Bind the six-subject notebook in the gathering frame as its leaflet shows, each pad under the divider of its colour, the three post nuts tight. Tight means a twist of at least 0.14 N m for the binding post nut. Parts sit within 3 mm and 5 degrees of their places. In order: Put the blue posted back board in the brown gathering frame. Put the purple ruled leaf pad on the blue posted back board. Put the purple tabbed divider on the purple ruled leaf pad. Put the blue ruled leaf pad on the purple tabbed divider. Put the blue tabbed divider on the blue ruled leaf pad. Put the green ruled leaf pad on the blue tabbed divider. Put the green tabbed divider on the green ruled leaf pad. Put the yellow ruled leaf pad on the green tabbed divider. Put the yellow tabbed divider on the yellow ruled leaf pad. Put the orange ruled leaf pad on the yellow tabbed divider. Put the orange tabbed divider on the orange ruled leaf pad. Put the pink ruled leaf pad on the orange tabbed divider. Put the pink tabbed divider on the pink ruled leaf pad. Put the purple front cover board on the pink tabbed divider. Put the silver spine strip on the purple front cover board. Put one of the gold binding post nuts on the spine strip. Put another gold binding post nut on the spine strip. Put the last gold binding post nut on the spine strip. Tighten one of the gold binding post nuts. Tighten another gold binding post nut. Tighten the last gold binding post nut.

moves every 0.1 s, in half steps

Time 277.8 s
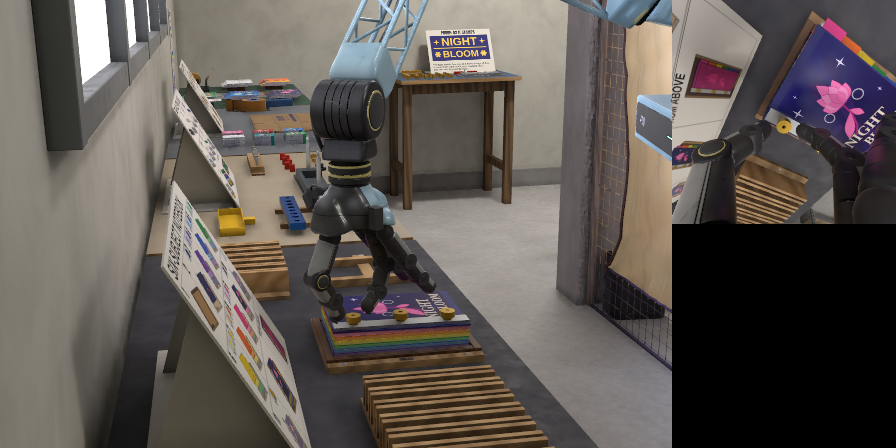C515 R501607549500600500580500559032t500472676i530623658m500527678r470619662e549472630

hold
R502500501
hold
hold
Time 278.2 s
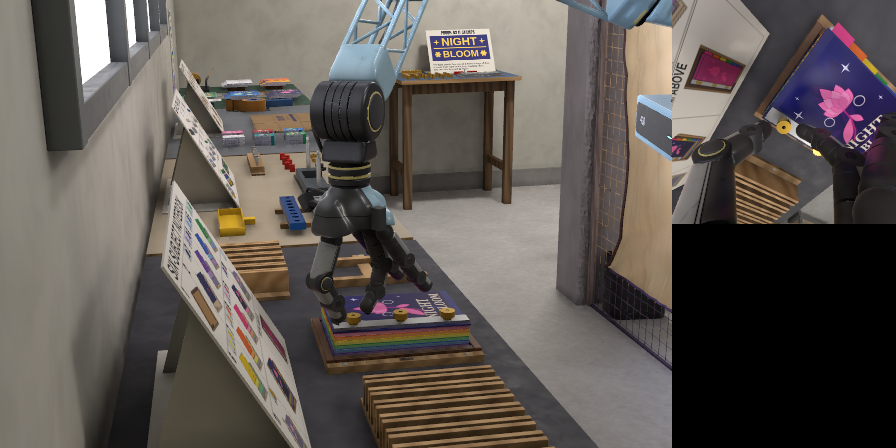C515 R501607549500600500575500567032t500472676i530623658m500527678r470619662e549472631

R502506501t500502500m500499500
R503510499t500505500m500495500
R503508499t500505500
Rt500505500m500495500
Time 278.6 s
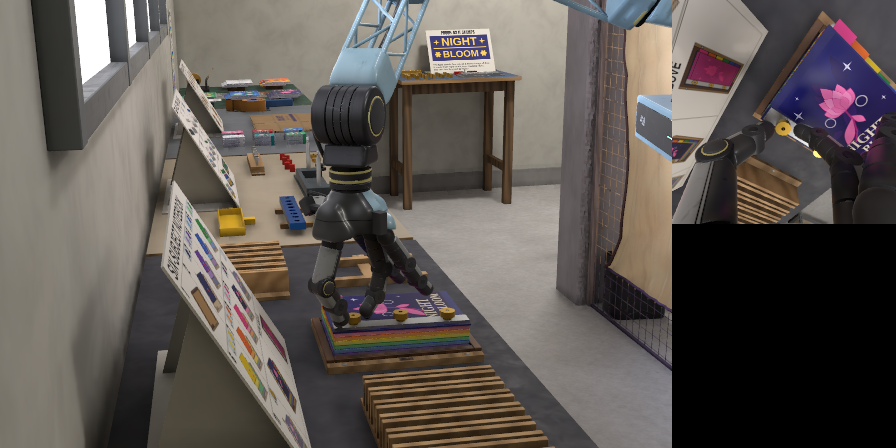C515 R501609549500600500575500566024t500476676i530623658m500523678r470619662e548473630

R502500501t500505500m500495500
Rt500505500m500495500
Rt500500499m500495500
Rt500499499m500495500
Rt500504499i500501499m500496499r500505495
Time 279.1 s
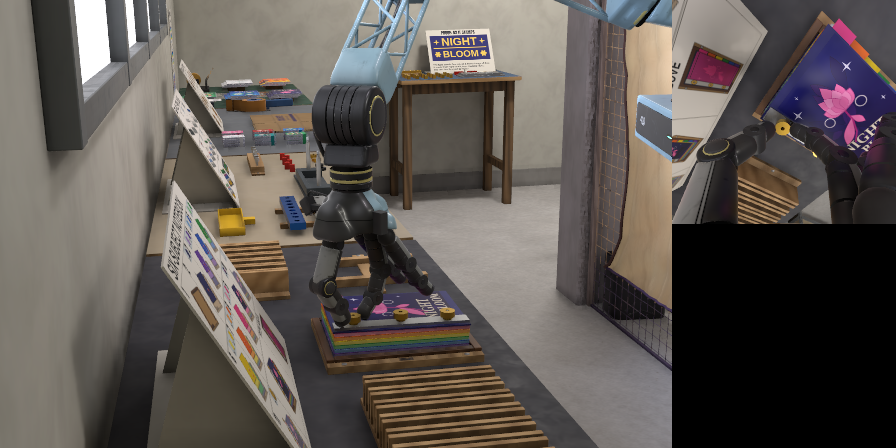C515 R501609549500600500575500566018t500476676i530623658m500518679r470619662e548473631

Rt500508498i500498501m500493497r500503498
R500500500500502500500t500510497i500494505m500492496r500498502
R500502500500508500500i500491507r500494504
R502500501500520500500i500493505r500491506
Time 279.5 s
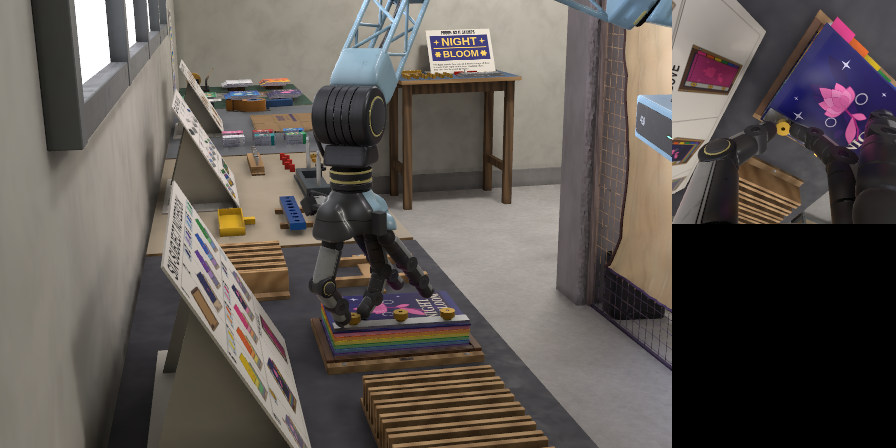C515 R501609549500600500577500563016t500478676i530612667m500517678r470615665e548473630

R502500501500532500500i500495503m500490496r500492506
R502500501500548500500i500499501r500492505e505490489
R502502501500564500500i500501499r500492505
R502502501500578500500r500495503
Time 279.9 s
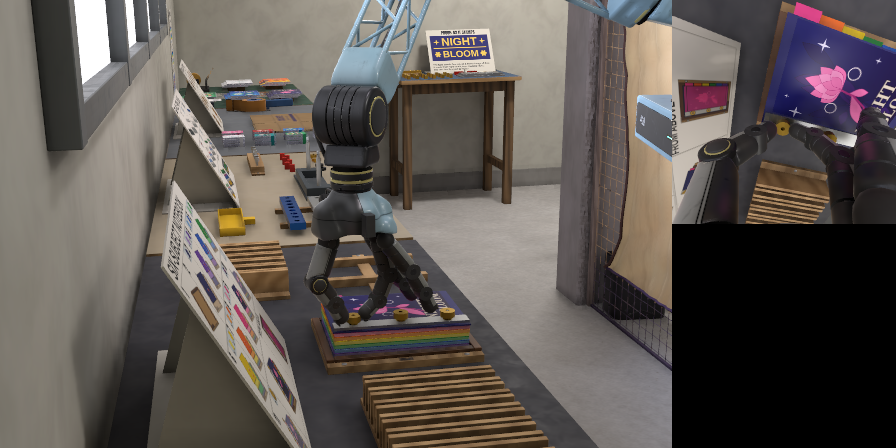C515 R501609549500600499595500530015t500478676i530605672m500517677r470605671e550470628

R502500501501582498500r500494503
R502500501501576498500
R502502501501562498500
R502500501500536500500i500505497r500495502
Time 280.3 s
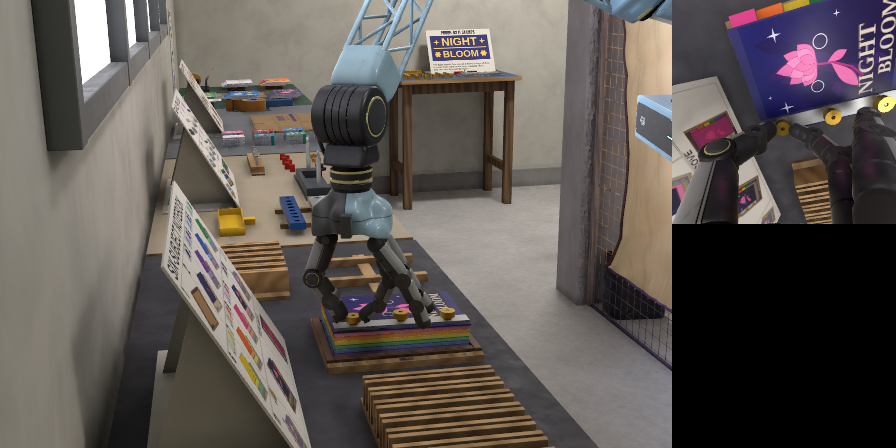C515 R501609549500600500599500485015t500478676i530603674m500516677r470600674e552466622

R502502501500514500500
Rt500509498r500495502
hold
R502500501500500500500t500510497i500502499m500488496r500499500
R502500501501510498500t500517493i500503498m500478490r500503499
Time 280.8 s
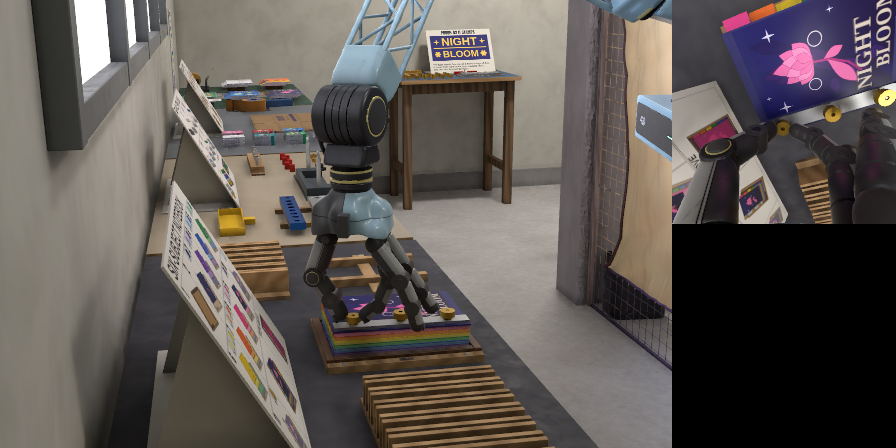C515 R501609549500600499598500478014t500479676i530608671m500517677r470595676e553465621

R503502499501524498500t500522490i500502499m500471485r500502499
R503502499500544500500i500501499m500471485
R503504499500562500500t500518493m500478491r500499501
R499508502501580498500t500510496r500501500
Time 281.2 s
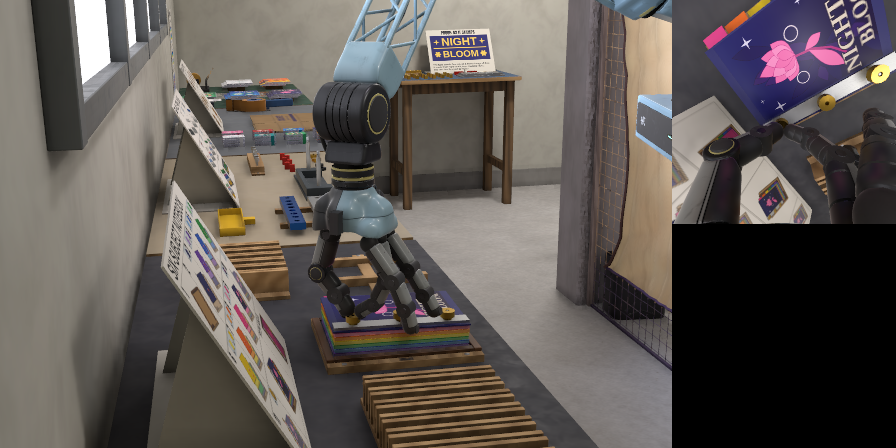C515 R502608549499600500587500451000t500487672i530608670m500510674r470597675e555463617

R499508502501594498500t500511496i500497501m500480491
R501510503501602498500t500512495i500496502m500479490
R501510503501604498500i500495503m500478489r500499500
R501510503501604498500t500513494i500493503m500478488
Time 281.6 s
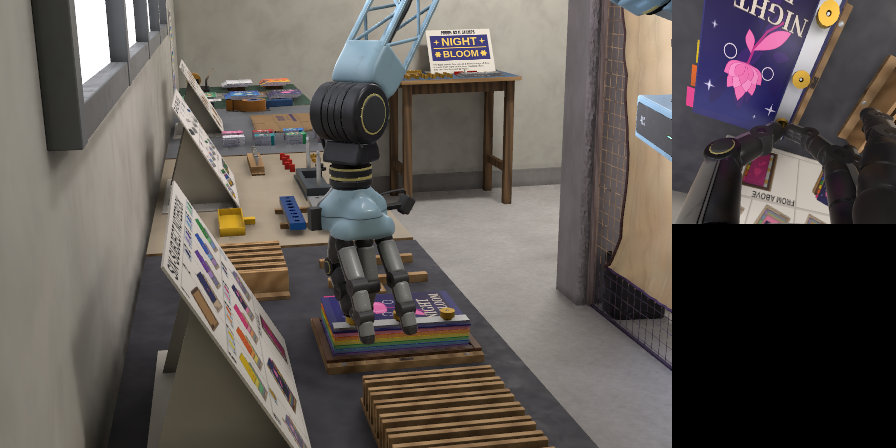C515 R501608548500600500544500410000t500487673i530605671m500510675r470598675e559459609

R502510504501606498500i500494503m500477488r500498501
R502510504501608498500
R504508505501610498500i500495502
R504506505501608498500
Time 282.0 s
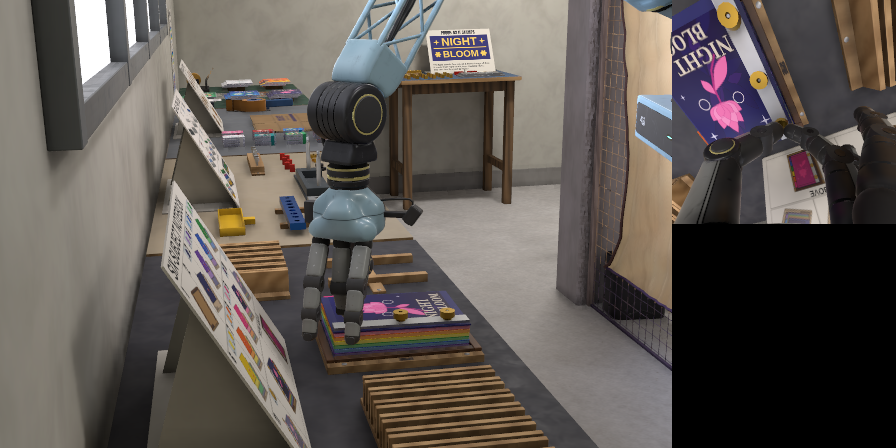C515 R500608548500600499470499404000t500487673i530599674m500510675r470596676e563456599

R505504503501608498500
R505504503503608499500
R505506503503610499500
R505506503501612498500
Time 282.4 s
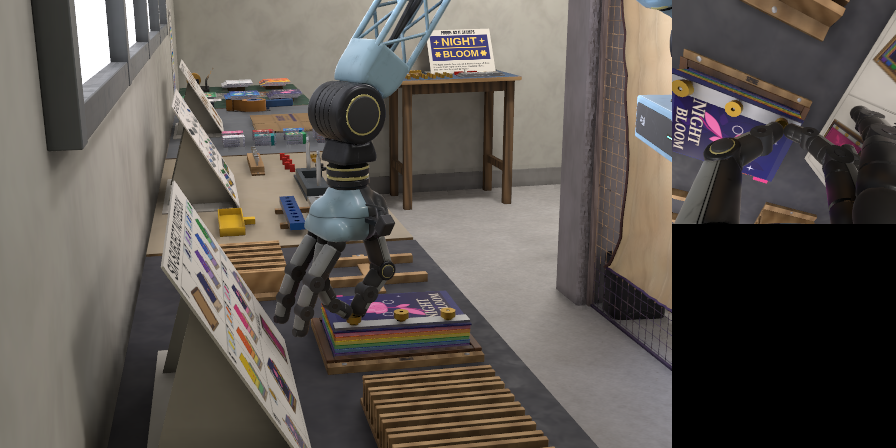C515 R500608549500600500408500461000t500487673i530595676m500510675r470595676e568455590

R505508503501614498500
R506508502501614498500
R506510502503612499500
R507510500503610499500
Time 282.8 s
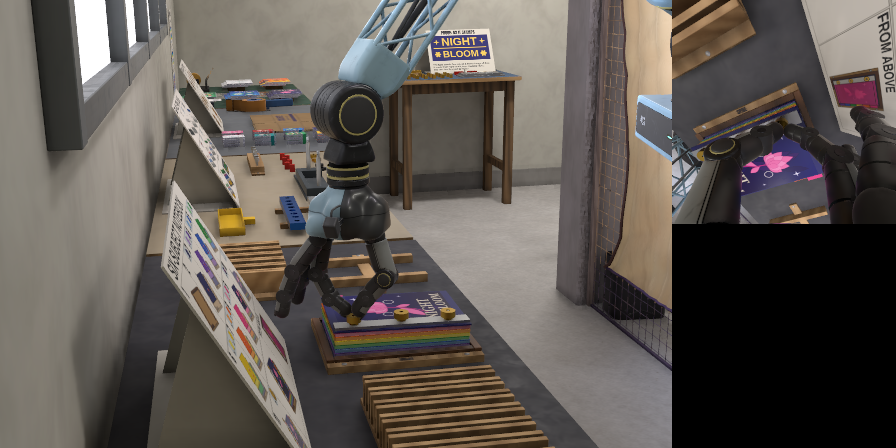C515 R500608550500600499408500540000t500487673i530595676m500510675r470595676e574454580

R506510499501608498500
R506510499501608498500
R506510499501608498500
R504510498503608499500
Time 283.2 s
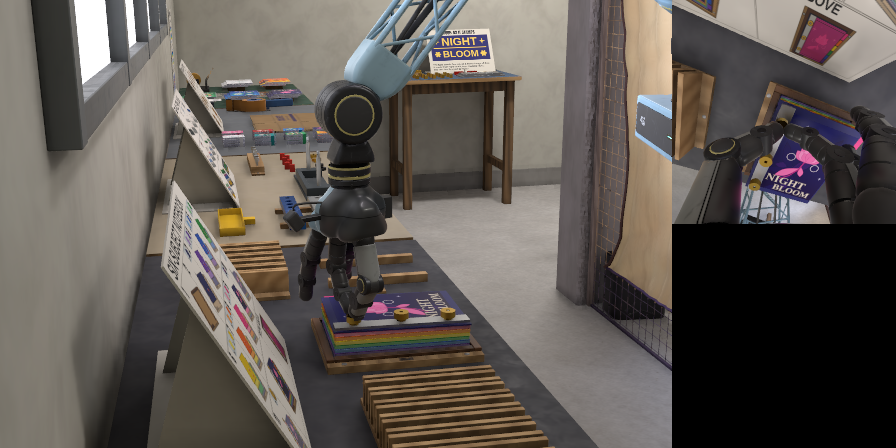C515 R501608550500600499463501593000t500487673i530595676m500510675r470595676e579456570

R504510498503606499500
R504510498502604501500
R502510497500604500500
R502510497501604498500
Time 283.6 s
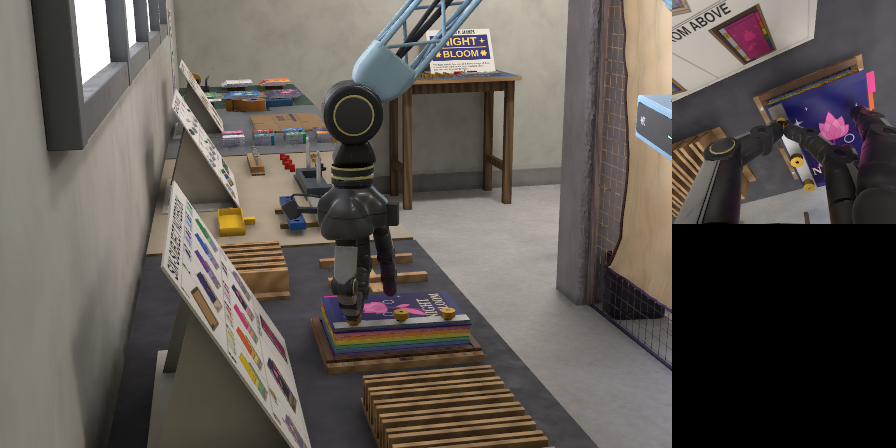C515 R502608550500600499536501593000t500487673i530595676m500510675r470595676e585459561

R499510497501602498500
R499510497503600499500
R501510498502594501500
R500510500502582501500
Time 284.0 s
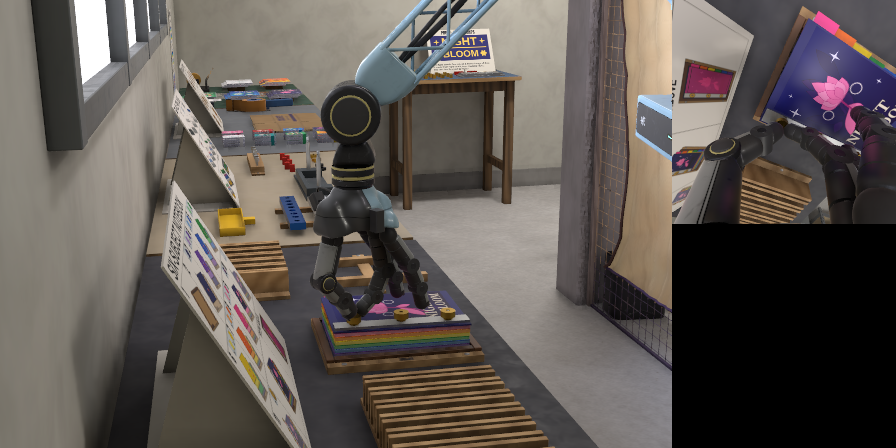C515 R502608549500600500588500547000t500487673i530595676m500510675r470595676e590463552

R500510500500562500500
R499510502501534498500
hold
hold
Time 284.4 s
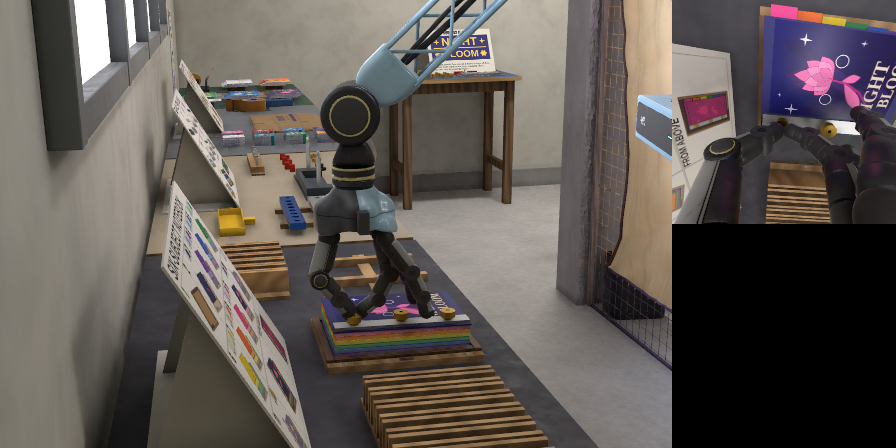C515 R502608549500600500598500520000t500487673i530595676m500510675r470595676e592466549

R498508503r500499500
R498504503t500509496i500505498m500483491r500505497
R496502502t500499500i500515492m500498498r500517491
R496500502500492500500t500490502i500525485m500511502r500527483
R496498502500460500500t500487503i500520487m500513503r500522485
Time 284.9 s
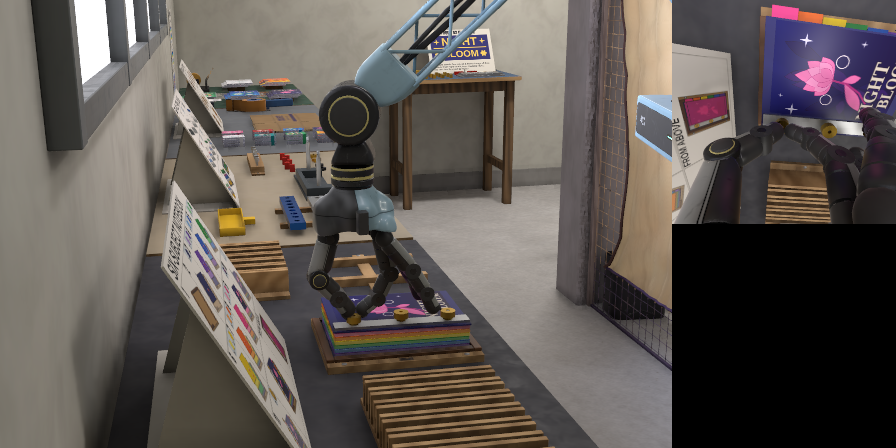C515 R502608549500600500598500520000t500487673i530604671m500511675r470606671e591466549

R497500501500426500500t500485504i500515488m500514504
R500500500500406500500m500506502r500506495
R500500500500400500500t500497500i500505496
R500498500498398499500t500501500
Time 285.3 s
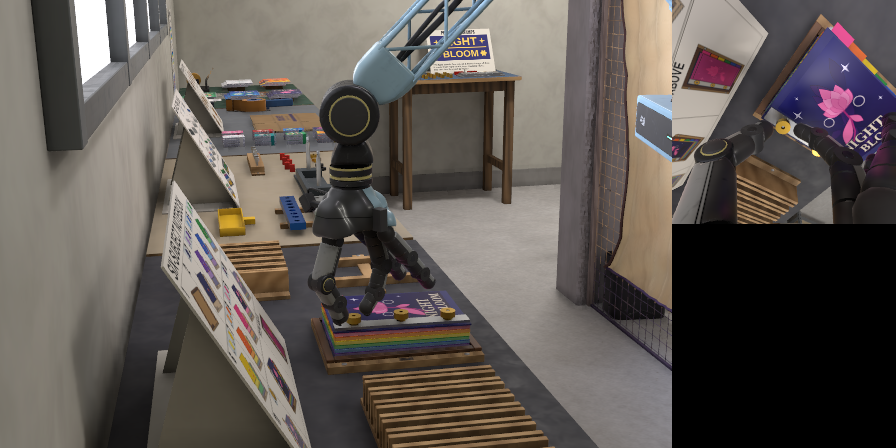C515 R501608549500600500568500573027t500473676i530624657m500523678r470625657e587462556

R500500500498398499500
R500500500497398501500
R502500501499398502500
R500500500500396500500
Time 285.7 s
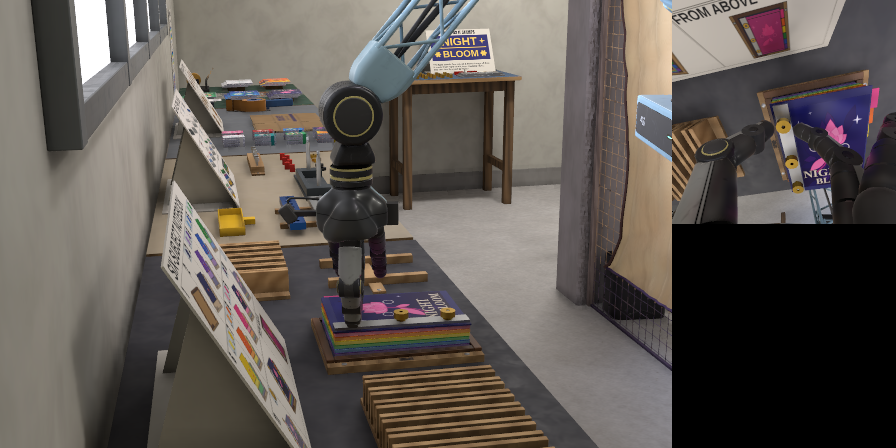C515 R501608549500600500510500599025t500475676i530625657m500523678r470625657e582457565

R500498500500394500500
R500500500498394499500
R502500501498394499500
R500500500498392499500
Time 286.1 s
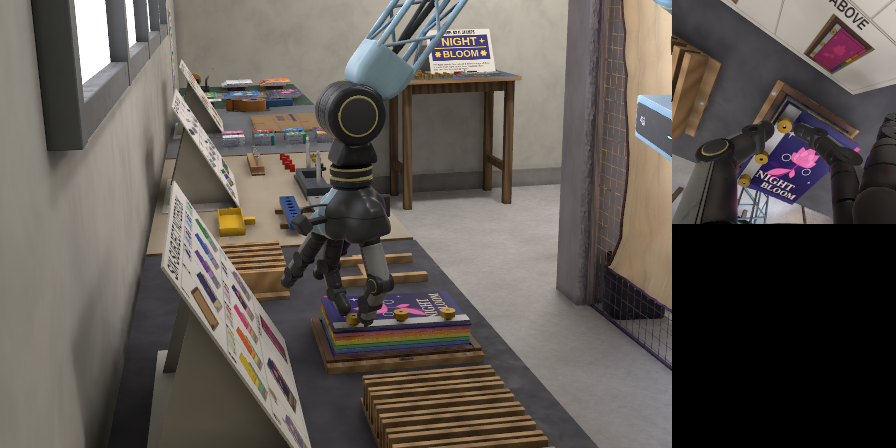C515 R501608549500600500431500573025t500475676i530625657m500523678r470625657e577455574

R500500500498390499500
R500500500498390499500
R501500503499390502500
R502500501499390502500
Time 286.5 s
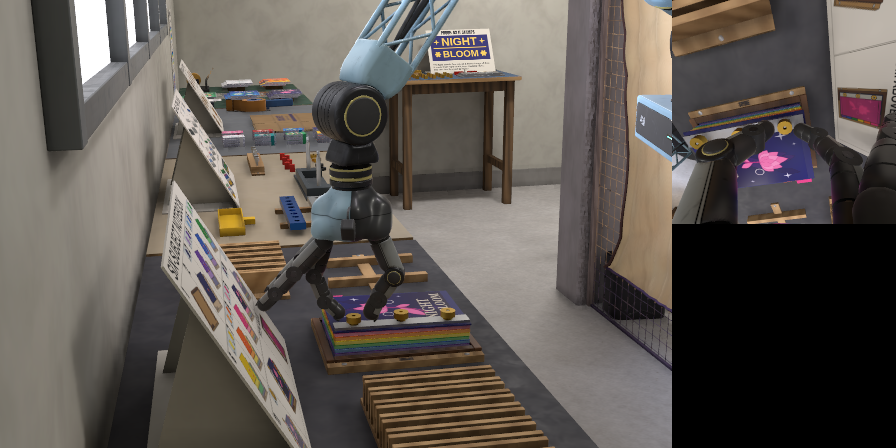C515 R501608549500600500400500502025t500475676i530625657m500523678r470625657e571454585

R502500501498390499500
R500500500498390499500
R499500502500390500500
R502500501500392500500
